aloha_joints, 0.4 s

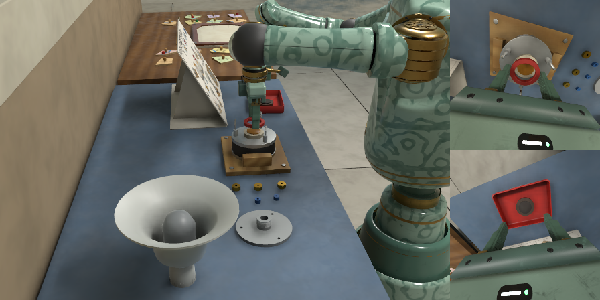R joints 57 41 -37 86 108 -136 55, 536 -340 125, 0 0 -100, -35 94 0, 75. L joints 100 16 -108 95 116 -85 129, 461 34 119, 0 -1 -100, -43 90 -1, 58. Torso joints 311. Base. Camera 86 1215 688, 32 -82 -47, -93 -36 -1
[1.753, 0.275, -1.885, 1.658, 2.018, -1.491, 2.251, 0.53, 0.990, 0.722, -0.651, 1.493, 1.882, -2.375, 0.968, 0.68, 0.311, 0.000, 0.000, 0.000]

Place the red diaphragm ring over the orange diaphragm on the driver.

[1.715, 0.277, -1.897, 1.641, 1.974, -1.467, 2.235, 0.49, 0.990, 0.722, -0.651, 1.493, 1.882, -2.375, 0.968, 0.68, 0.311, 0.000, 0.000, 0.000]
